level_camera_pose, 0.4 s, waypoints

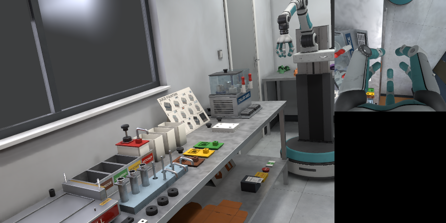R 850 209 2340, 0 100 1, 17 1 -99, 50, tips 0 -33 147, 32 -10 147, 19 27 147, -20 26 147, -32 -10 147. Base. Camera 616, -3 21 98, 99 14 0
R712552835500600501517501401050t500500500i500500500m500500500r500500500l500500500 B500500500

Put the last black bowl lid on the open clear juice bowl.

R713552835500600501517501401050 B502487501
